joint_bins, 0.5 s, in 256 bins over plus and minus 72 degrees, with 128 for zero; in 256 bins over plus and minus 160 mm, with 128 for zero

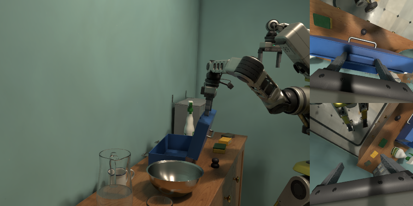R joints 154 2 -114 65 -25 104 -123, 341 15 483, 0 0 -100, 0 100 0, 110. L joints 43 129 -33 125 -63 85 -117, 239 442 267, 5 7 -100, -79 61 0, 84. Torso joints 384. Camera -985 1195 526, 92 -36 -16, -36 -93 3

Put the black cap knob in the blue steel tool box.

128 128 128 126 128 129 128 255 127 129 129 127 129 129 127 194 163
